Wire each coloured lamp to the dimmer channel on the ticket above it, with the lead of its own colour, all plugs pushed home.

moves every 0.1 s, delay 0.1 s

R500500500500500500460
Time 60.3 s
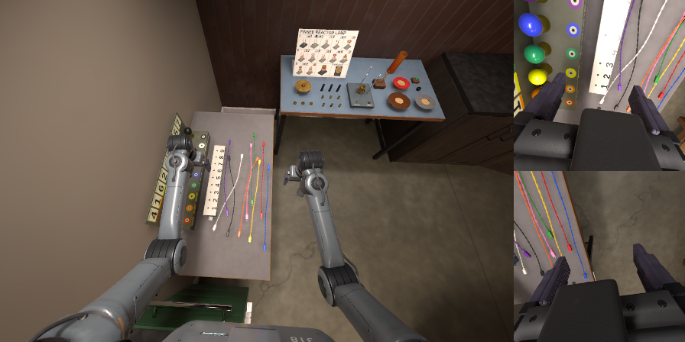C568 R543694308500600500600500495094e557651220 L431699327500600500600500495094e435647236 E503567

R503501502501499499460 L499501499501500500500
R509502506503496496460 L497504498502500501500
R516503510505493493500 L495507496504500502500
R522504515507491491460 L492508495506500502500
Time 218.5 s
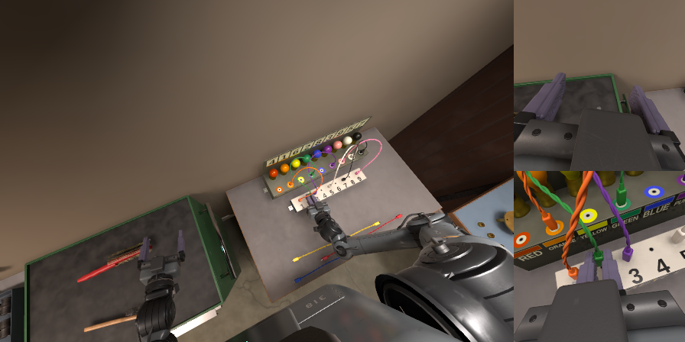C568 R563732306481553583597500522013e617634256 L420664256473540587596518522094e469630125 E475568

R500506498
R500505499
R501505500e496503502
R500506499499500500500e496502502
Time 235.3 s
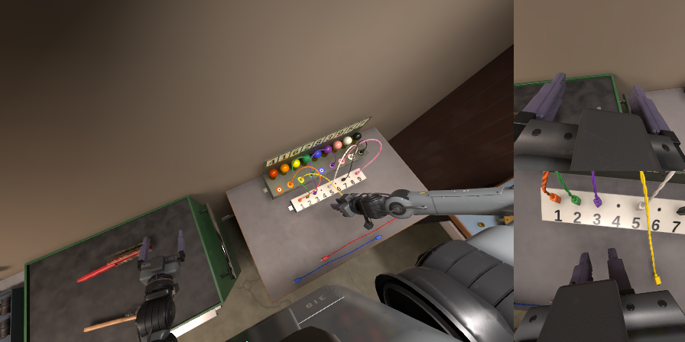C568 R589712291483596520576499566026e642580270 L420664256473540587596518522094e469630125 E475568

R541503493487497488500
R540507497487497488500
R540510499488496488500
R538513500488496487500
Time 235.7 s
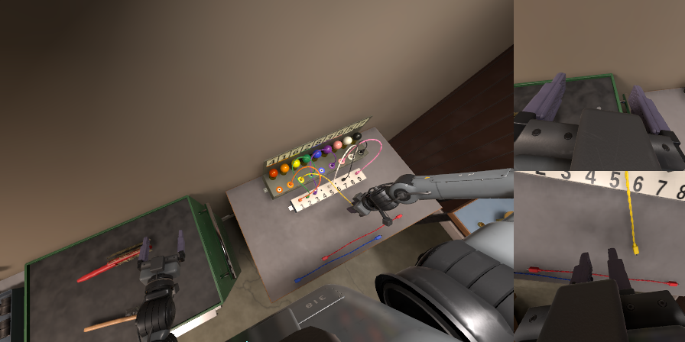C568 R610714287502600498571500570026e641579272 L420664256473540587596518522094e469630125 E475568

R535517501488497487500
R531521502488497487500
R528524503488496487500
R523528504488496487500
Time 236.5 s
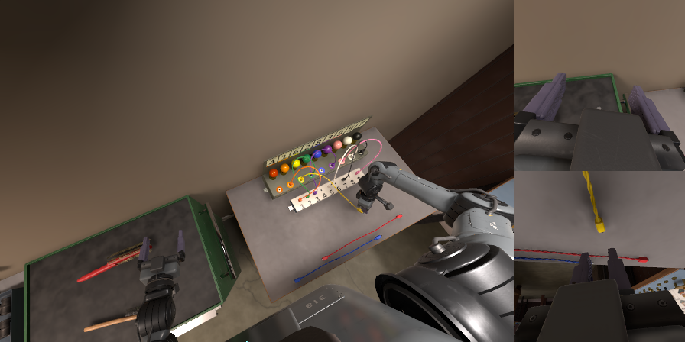C568 R633733289538587468563501577026e627619266 L420664256473540587596518522094e470630125 E475568

R500520502495497491500
R500511501497498495500
hold
hold
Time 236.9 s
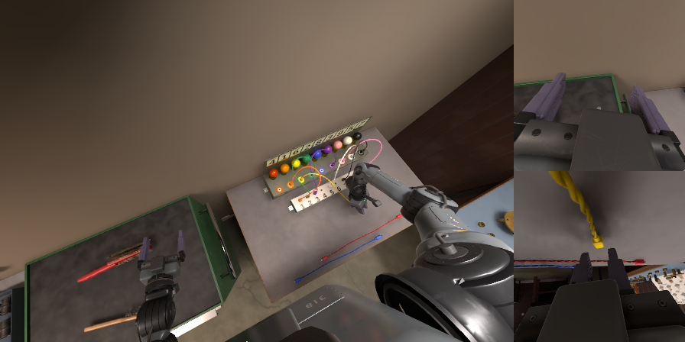C568 R634742289550578461560501580026e613630272 L420664256473540587596518522094e470630125 E475568

hold
R499502500503499502500
R499504501505499505500
R500506501505498507500
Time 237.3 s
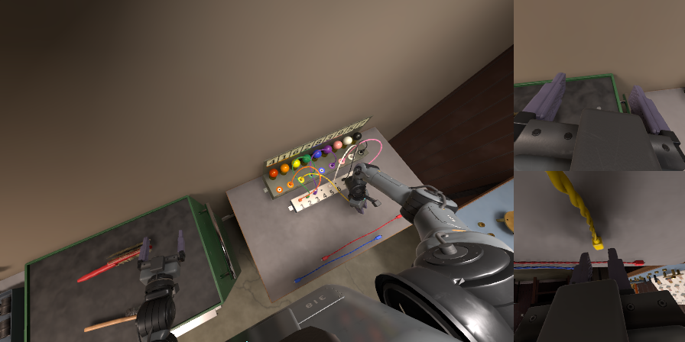C568 R634742290549579463560500580026e614629271 L420664256473540587596518522094e469630125 E475568

R499509501505498507500
R499511500504499504500
R500511500502500502500
hold
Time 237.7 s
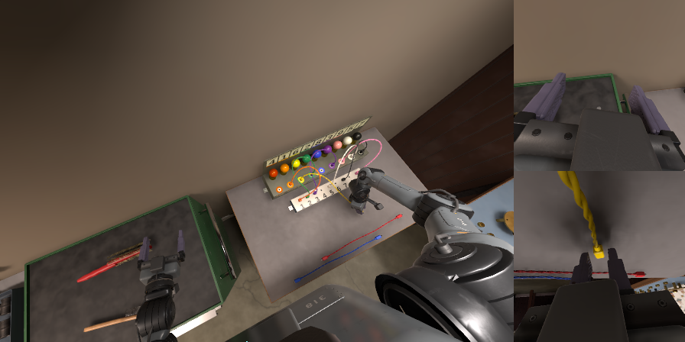C568 R634746290543585470558499581026e619627267 L420664256473540587596518522094e469630125 E475568

R499502501
hold
R500500500
R501500500500500500474
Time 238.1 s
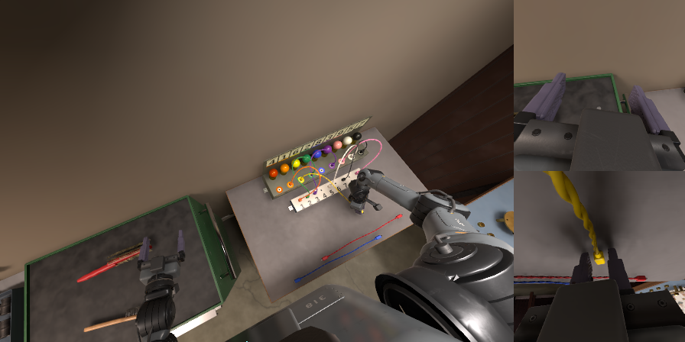C568 R634748290542586470558499581026e618628267 L420664256473540587596518522094e469630125 E475568

hold
hold
R499500500
hold
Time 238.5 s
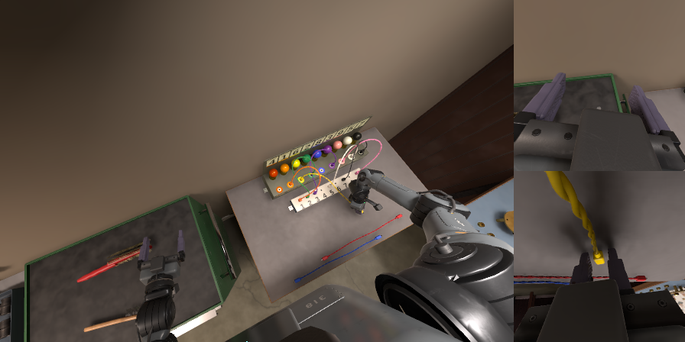C568 R634748290542586470558499581026e618628267 L420664256473540587596518522094e469630125 E475568

hold
hold
hold
R500496500502501504500
R500491500504502507500
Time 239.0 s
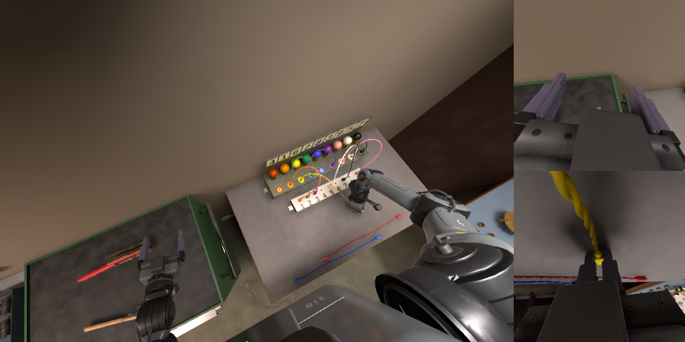C568 R634748290542586470558499581013e618628267 L420664256473540587596518522094e469630125 E475568

R501486500507503510500
R498483501510503513500
R496481504511503514500
R494482506511504515500
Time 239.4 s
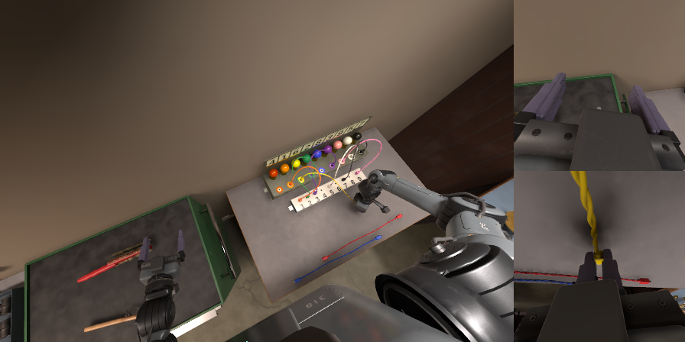C568 R633742290528593479561499579013e630618262 L420664256473540587596518522094e469630125 E475568

R492484508511504515500
R490485509512504514500
R488487510512504514500
R487488512512503514500
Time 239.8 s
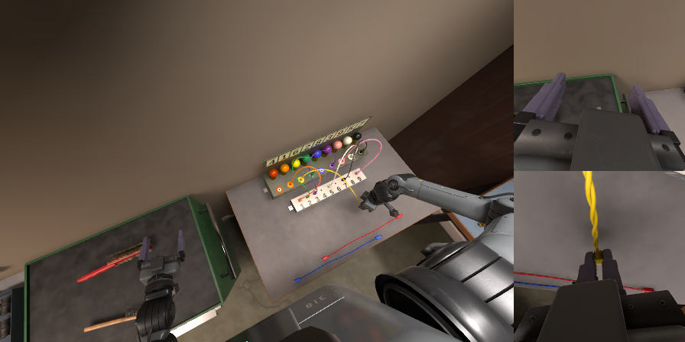C568 R630735293507600494566500575013e640602259 L420664256473540587596518522094e469630125 E475568

R485490514513503513500
R484492516513504513500
R484495517513504513500
R484497518513504513500
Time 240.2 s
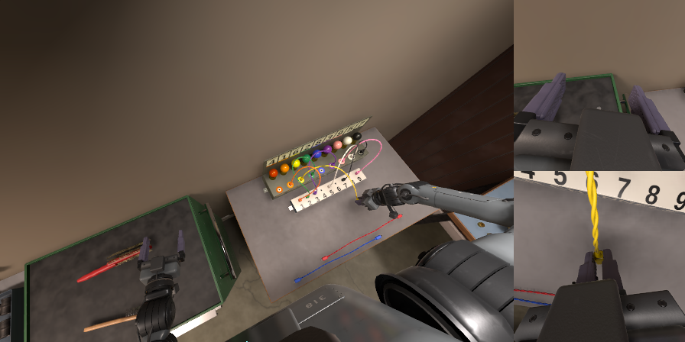C568 R623730299486598513570500571013e643594257 L420664256473540587596518522094e469630125 E475568

R484499519513504512500
R483500520513504512500
R482501522514504512500
R482503523514504511500
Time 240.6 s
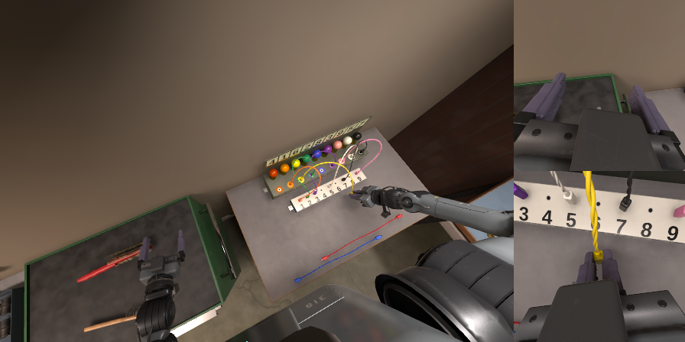C568 R616729308469589533574500567013e643599250 L420664256473540587596518522094e469630125 E475568

R483504523513504511500
R484504523513503511500
R486504521511503509500
R488504518509503507500
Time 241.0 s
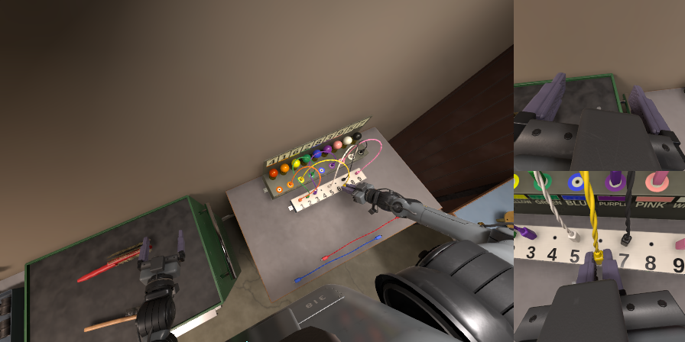C568 R608731318458574553578500563013e638613243 L420664256473540587596518522094e469630125 E475568

R491503513507502505500
R494502509505501503500
hold
hold
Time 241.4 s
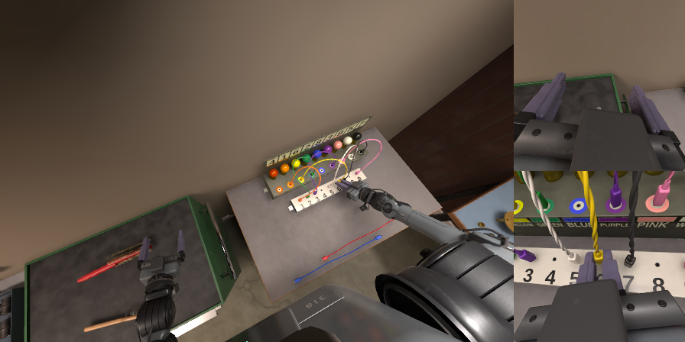C568 R604732325454564562580500560013e633621242 L420664256473540587596518522094e470630125 E475568

hold
R500500500
hold
R500502499500500501500
R500503499
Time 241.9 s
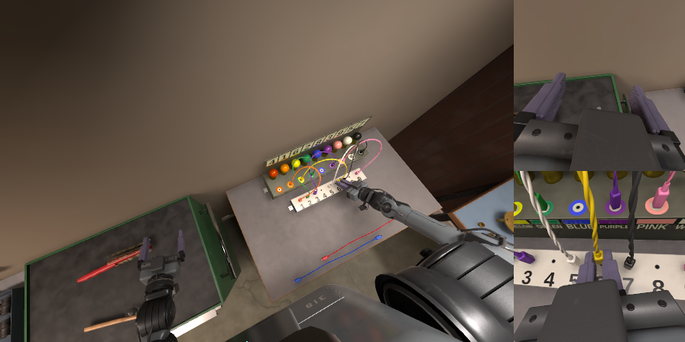C568 R604732325453563562580500560013e632621242 L420664256473540587596518522094e469630125 E475568

R500504499
R500505499
R500506499
R500506499
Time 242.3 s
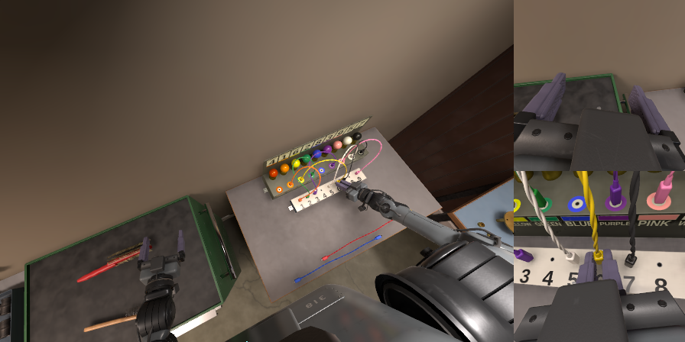C568 R604734325453563562580500560013e631623242 L420664256473540587596518522094e469630125 E475568

R500509497498500498500
R499512495
R499514493497501498500
R499515492496501498500
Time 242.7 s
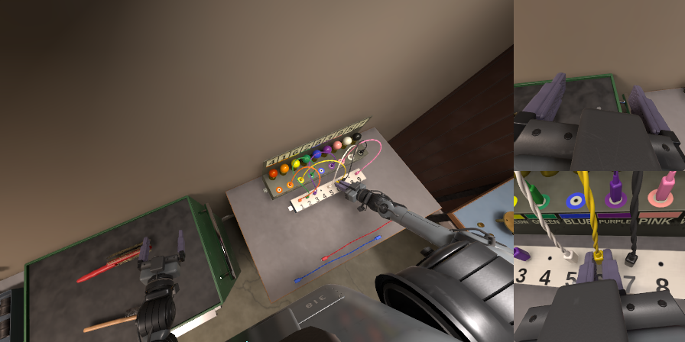C568 R604736325453563562580500560013e630625242 L420664256473540587596518522094e469630125 E475568

R499512492496500498500
R499511493
R500507496498500499500
R500502498500500500500
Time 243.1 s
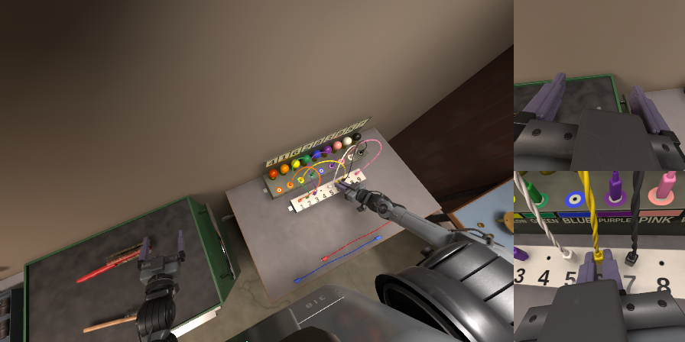C568 R604737325454563562580500560013e629625242 L420664256473540587596518522094e469630125 E475568

R500501499500500501500
hold
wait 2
R500500499499500500513
hold
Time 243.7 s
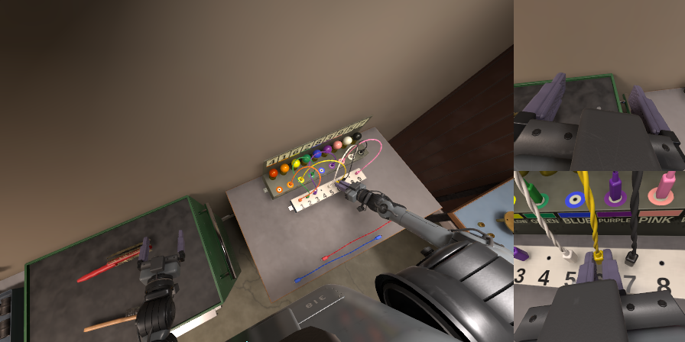C568 R604736325453562563580500560013e629625242 L420664256473540587596518522094e469630125 E475568

hold
hold
hold
R500500501
